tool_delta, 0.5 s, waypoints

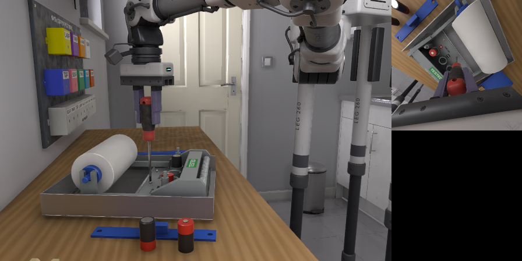R -107 106 711, 0 100 1, -89 0 46, 31. Base. Camera 278, 0 19 98, 100 1 0

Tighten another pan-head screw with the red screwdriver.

R501499501500500614490
